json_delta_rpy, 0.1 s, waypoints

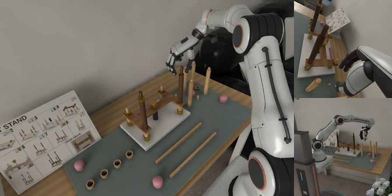R 650 -311 233, 2 2 -100, 58 81 3, 47, tips 22 32 177, 33 100 178, 9 100 178, -14 57 94, -30 55 84. Base. Camera 84 351 781, 62 -45 -65, -65 -76 -9

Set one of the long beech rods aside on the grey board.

{"arm": {"position": {"x": -17.2, "y": -38.3, "z": 7.2}, "rotation": {"roll": -0.6, "pitch": 0.3, "yaw": -3.7}, "grip": 0.31, "thumb": {"thumb_x": 0.0, "thumb_y": 3.0, "thumb_z": 0.0}, "index": {"index_x": 0.0, "index_y": -3.3, "index_z": -1.0}, "middle": {"middle_x": 0.0, "middle_y": -1.4, "middle_z": 0.0}, "ring": {"ring_x": 0.0, "ring_y": 0.0, "ring_z": 0.2}, "little": {"little_x": 0.3, "little_y": -0.3, "little_z": -0.8}}, "base": {"forward": 0.8, "left": -0.3, "turn_left": 0.0}}
